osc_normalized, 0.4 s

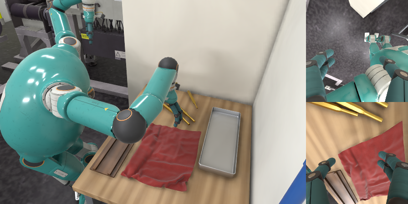R 455 -261 956, 0 0 -100, 63 -78 0, 101, tips 0 -60 146, 12 57 147, -12 57 147. L 197 327 1101, -10 -1 -99, -1 -100 1, 106, tips 0 62 145, 12 -61 146, -12 -61 146. Base. Camera 209 -950 1583, 21 77 -60, 97 -26 1

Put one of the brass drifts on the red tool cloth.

[0.131, 0.344, 0.021, -0.006, -0.011, -0.501, -0.16, 0.000, 0.051, 0.002, 0.000, -0.082, -0.001, 0.000, -0.082, -0.001, 0.000, 0.000, 0.000, 0.000, 0.000, 0.000, -0.70, 0.000, 0.000, 0.000, 0.000, 0.000, 0.000, 0.000, 0.000, 0.000, 0.000, 0.000, 0.000]
